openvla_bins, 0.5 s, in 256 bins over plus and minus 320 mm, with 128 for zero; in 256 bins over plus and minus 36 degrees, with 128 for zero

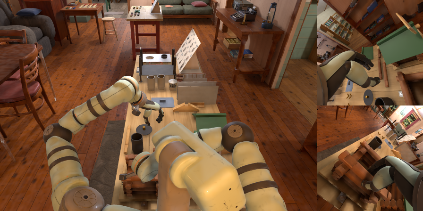R -60 286 853, -3 84 55, -2 -55 84, 20, tips 13 23 104, 18 55 105, 3 56 105. L -21 66 869, 0 82 57, -87 28 -40, 32, tips 13 -17 104, 18 -62 105, 4 -62 105. Base. Camera 836, 0 -82 -58

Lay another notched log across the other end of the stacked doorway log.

128 133 132 120 128 128 16 128 128 128 128 128 128 128 128 128 128 128 128 128 128 128 101 128 128 128 128 128 128 128 128 128 128 128 128
